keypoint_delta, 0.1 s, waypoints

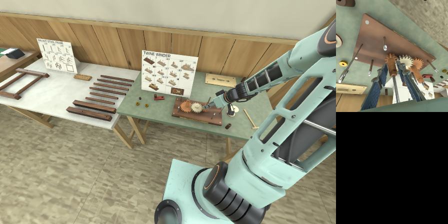R 269 594 464, -25 89 39, -85 0 -53, 33. Base. Camera 692, 0 82 57, 100 0 0

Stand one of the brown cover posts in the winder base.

R500500501503500502496500497 B500500500
